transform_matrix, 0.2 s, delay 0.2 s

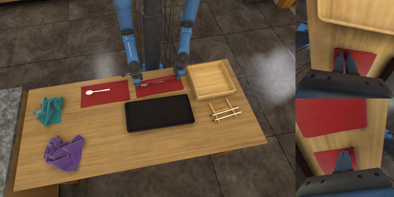R 356 -211 23, 0 0 -100, -100 0 0, 2. L 350 109 23, 0 0 -100, 100 0 0, 12. Base. Camera 1021 -232 1121, -44 6 -90, 18 98 -2
right matrix: -0.004 -1.000 0.001 0.356 -1.000 0.004 0.001 -0.211 -0.001 -0.001 -1.000 0.023; gripper: 0.002
left matrix: 0.003 1.000 0.001 0.350 1.000 -0.003 0.000 0.109 0.000 0.001 -1.000 0.023; gripper: 0.012
base: 0.000 0.000 0.000

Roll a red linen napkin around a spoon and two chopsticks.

right matrix: -0.004 -1.000 0.001 0.356 -1.000 0.004 -0.001 -0.211 0.001 -0.001 -1.000 0.023; gripper: 0.024
left matrix: 0.003 1.000 0.001 0.349 1.000 -0.003 0.002 0.110 0.002 0.001 -1.000 0.023; gripper: 0.024
